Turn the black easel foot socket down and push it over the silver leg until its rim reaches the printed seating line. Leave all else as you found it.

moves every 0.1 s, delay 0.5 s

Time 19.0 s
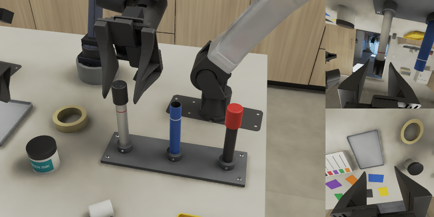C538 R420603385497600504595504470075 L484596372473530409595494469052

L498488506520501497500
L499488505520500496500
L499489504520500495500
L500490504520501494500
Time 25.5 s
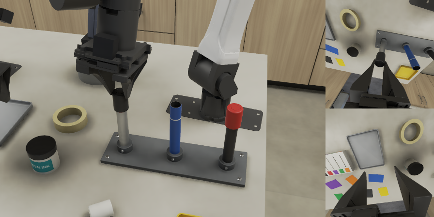C538 R420603385497600504595504470075 L484594375485598485595510470025

L498486497497500503525
L501490498499500501536
L501487499498500502500
L499481499496500504518
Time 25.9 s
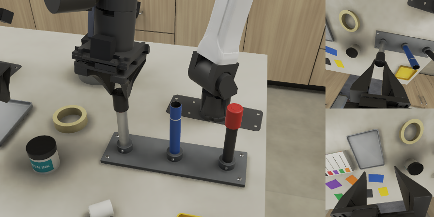C538 R420603385497600504595504470075 L484594375487598487595508470024

L500471500494500508500
L504465502494500509500
L509458506493500511500
L512454508493500511500
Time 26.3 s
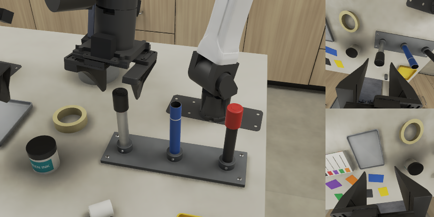C538 R420603385497600504595504470075 L484593375488598487595508470060

L512460507493500510500
L509472505495500507500
L506485503
L503492502
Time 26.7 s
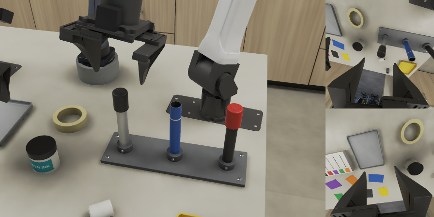C538 R420603385497600504595504470075 L485583375479596481594514469075

hold
hold
L501499500500500500488
L501501498500499498460
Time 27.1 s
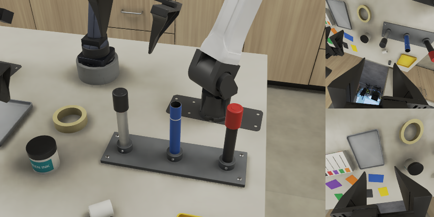C538 R420603385497600504595504470075 L488571377469591473592522468075

L499510496501498493463
L496519494503498487461
L492529495506499483500
L490534496508500482490
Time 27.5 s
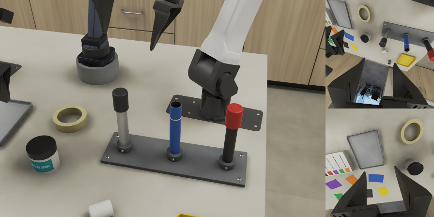C538 R420603385497600504595504470075 L488571377469591473592522468075

L491534498507501485500
L492529499505501490500
L496524501503500494500
L499520501502500496500
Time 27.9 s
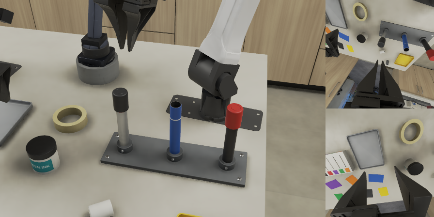C538 R420603385497600504595504470075 L487574375478594474594514470006

L501516501
L501512501501500498500
L501508500
hold
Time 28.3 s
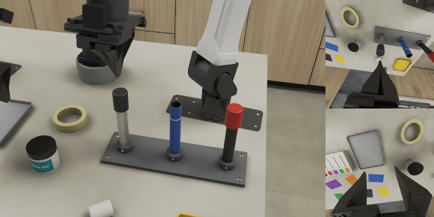C538 R420603385497600504595504470075 L484585374493598482595501470000

hold
hold
hold
hold
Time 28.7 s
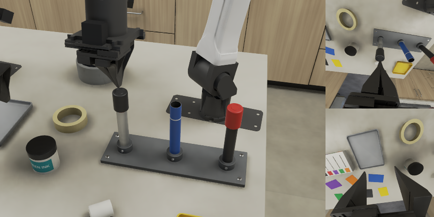C538 R420603385497600504595504470075 L484590375496599483595499470000

L500506500
L500508501
L501509500
L500508500500500499500
L501507500500500499500
L502509500501500498500
L503512501501500497500
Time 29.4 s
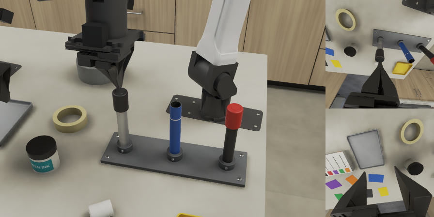C538 R420603385497600504595504470075 L484591375496599483595499470000

L505515502502500495500
L507519502503500494500
L508522503504500492500
L510526505505500490500
L512529505506500489500
L514532506506500487500
L515533507507500487500
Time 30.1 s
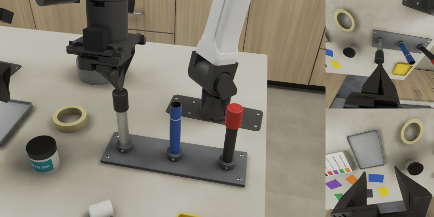C538 R420603385497600504595504470075 L484592375496599484595498470000

L515531506
hold
L515530507507500487500
hold
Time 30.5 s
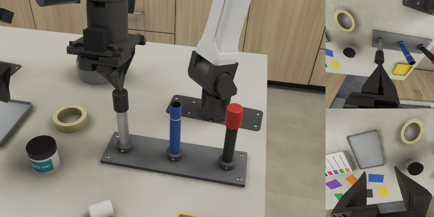C538 R420603385497600504595504470075 L484593375497599484595498470000

L514527506506500488500
L508513503503500493500
L503499500501500499500
L503493499500500500500
L502487499498500502519
L503475500495500506500
L503464501493500510540
L508455505491500512540
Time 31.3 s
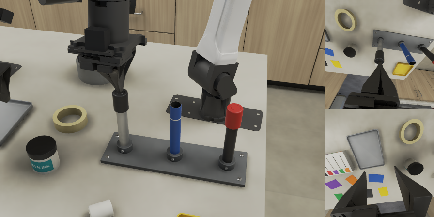C538 R420603385497600504595504470075 L484592375495598483595499470000

L511455507492500511534
L511463507494500509500
L508474506495500506500
L505485504
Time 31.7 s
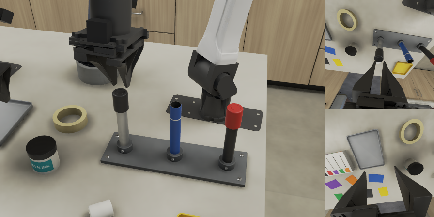C538 R420603385497600504595504470075 L485588375492598481595502470030

hold
hold
hold
hold
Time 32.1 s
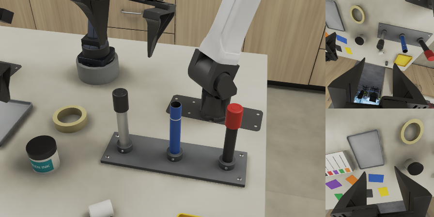C538 R420603385497600504595504470075 L488573377479594472594512469074

hold
hold
hold
hold
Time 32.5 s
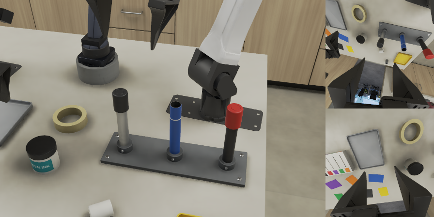C538 R420603385497600504595504470075 L489572378478593471594513469074

hold
hold
hold
hold
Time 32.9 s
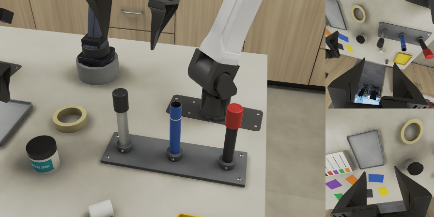C538 R420603385497600504595504470075 L489572378478593471594513469074

hold
hold
hold
hold
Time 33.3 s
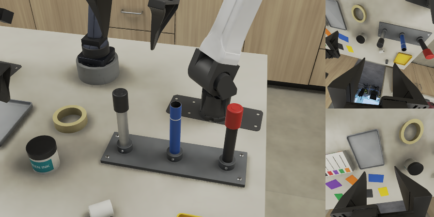C538 R420603385497600504595504470075 L489572378478593471594513469074

done
